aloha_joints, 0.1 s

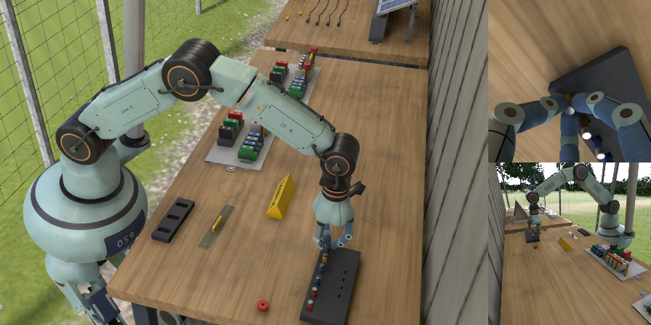R joints -16 37 74 -3 59 61, 560 162 45, 1 0 -100, 72 -69 1, 6, tips 0 -12 147, 10 6 147, -9 5 147. Torso joints 228. Base. Camera 895 -664 935, -46 65 -60, 82 57 0
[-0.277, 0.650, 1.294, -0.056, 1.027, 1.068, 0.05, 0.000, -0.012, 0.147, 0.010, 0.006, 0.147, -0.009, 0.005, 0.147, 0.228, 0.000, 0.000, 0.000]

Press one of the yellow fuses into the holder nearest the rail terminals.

[-0.277, 0.650, 1.295, -0.056, 1.026, 1.068, 0.00, 0.000, 0.000, 0.140, -0.005, -0.003, 0.137, 0.006, -0.003, 0.137, 0.228, 0.000, 0.000, 0.000]
